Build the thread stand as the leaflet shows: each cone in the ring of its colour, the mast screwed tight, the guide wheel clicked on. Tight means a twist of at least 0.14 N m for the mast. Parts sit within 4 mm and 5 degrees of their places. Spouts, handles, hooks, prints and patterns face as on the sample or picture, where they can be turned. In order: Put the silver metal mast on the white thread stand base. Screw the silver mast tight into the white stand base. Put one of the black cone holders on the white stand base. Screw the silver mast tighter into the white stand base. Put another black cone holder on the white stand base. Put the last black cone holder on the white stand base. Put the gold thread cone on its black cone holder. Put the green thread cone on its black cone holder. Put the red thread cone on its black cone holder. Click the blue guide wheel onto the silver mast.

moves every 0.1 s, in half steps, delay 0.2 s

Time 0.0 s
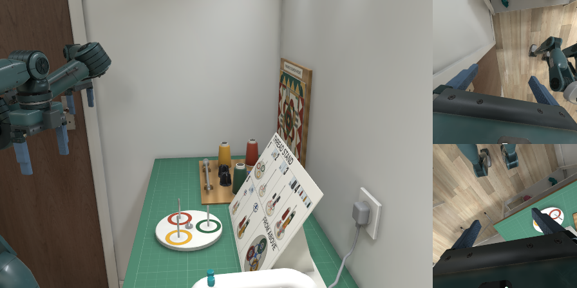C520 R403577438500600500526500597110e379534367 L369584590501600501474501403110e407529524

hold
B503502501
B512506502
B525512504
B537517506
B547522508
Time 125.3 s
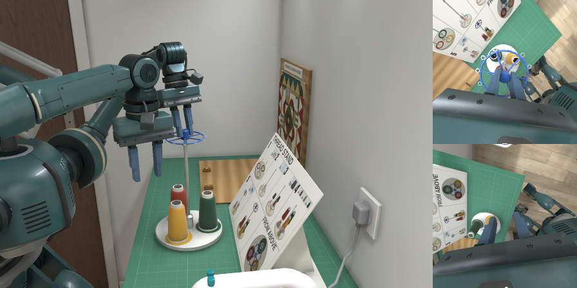C520 R463579420500600500414500449036e408538370 L478576479514597480416501445021e429545548

L500516500
L500516500
L500522500
L500526500
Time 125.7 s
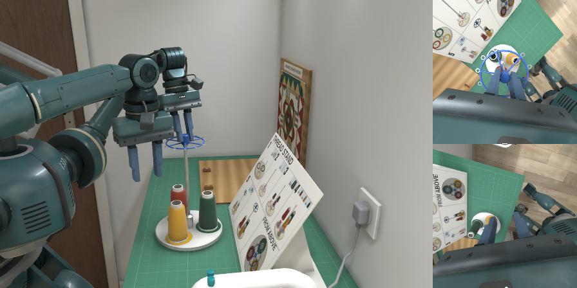C520 R463579420500600500414500449036e408538370 L478578479514597479416500445021e429546550

L500530500
hold
hold
hold
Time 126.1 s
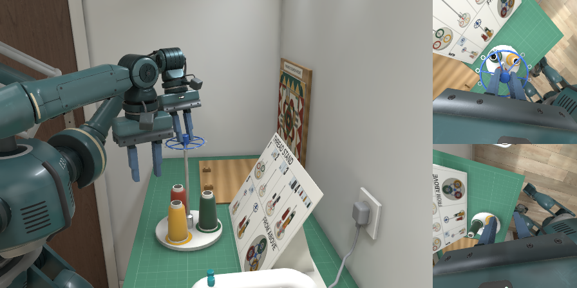C520 R463579420500600500414500449036e408538370 L478579479516597479416501445021e429546550

L500520500
L500514500
L500506500
L500498500
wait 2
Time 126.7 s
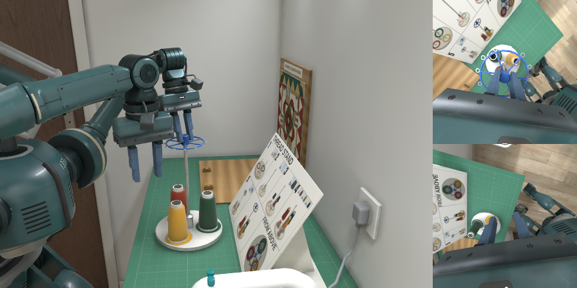C520 R463579420500600500414500449036e408538370 L478579479514597479417500445021e429546550

hold
hold
L500498500503502499515
hold
hold
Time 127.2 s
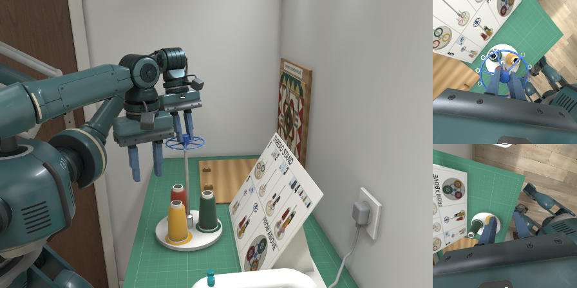C520 R463579420500600500414500449036e408538370 L478579479514597479417500445021e429546549

hold
L500494500
L500482500
L496460503
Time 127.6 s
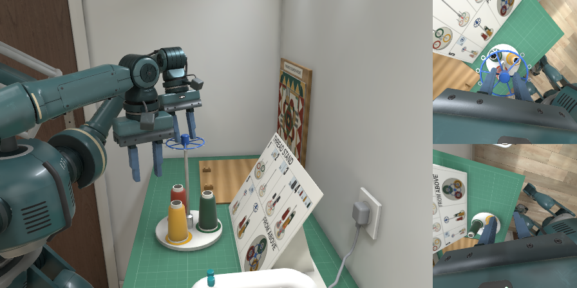C520 R463579420500600500414500449036e408538370 L478578479514597480416501446036e429546549

L492440507
L476432522
L454440540
L435456558500498500500
